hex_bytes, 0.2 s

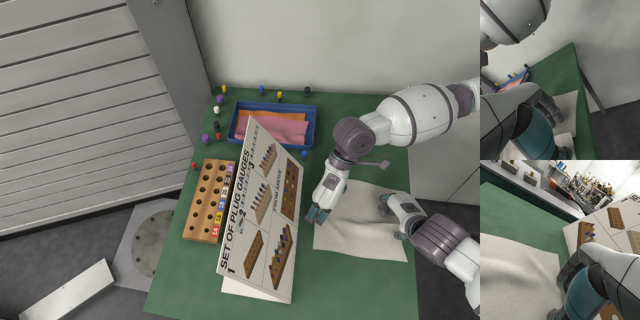R 127 920 385, -6 100 2, -62 -2 -78, 54, tips 21 21 154, 29 95 154, 6 95 154. L 311 921 330, -5 100 1, 14 2 -99, 46, tips 21 -25 153, 30 -92 154, 6 -92 155. Base. Camera 945, -12 84 53, 99 14 0

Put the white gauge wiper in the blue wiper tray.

8018058238008008008B78008008008008008008008008007F97F58168008008009BC800800800800800800800800800800800800
